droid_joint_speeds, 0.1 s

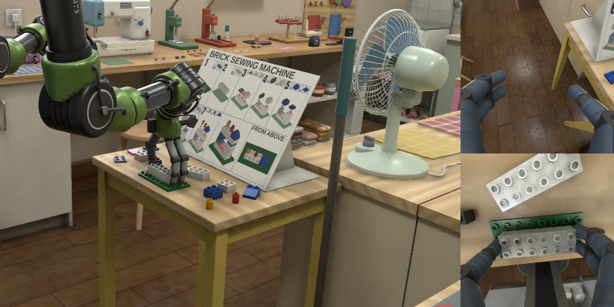R joints -22 4 89 37 -78 109, 457 1 806, 0 -1 -100, 0 -100 1, 89, tips 0 -53 145, 12 54 146, -12 54 146. L joints 44 8 90 55 -107 21, 537 421 906, 74 -14 -66, -29 -95 -13, 83, tips 0 51 145, 12 -49 147, -12 -49 147. Torso joints 678. Base. Camera -342 -1149 1323, 62 72 -32, 77 -64 6

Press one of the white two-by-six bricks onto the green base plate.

[0.02, 0.00, -0.01, 0.00, 0.00, -0.02, 0.41, 0.000, 0.000, 0.000, 0.000, 0.000, 0.000, 0.000, 0.000, 0.000, 0.00, 0.00, 0.00, 0.00, 0.00, 0.00, 0.34, 0.000, 0.000, 0.000, 0.000, 0.000, 0.000, 0.000, 0.000, 0.000, -0.002, 0.000, 0.000, 0.00]
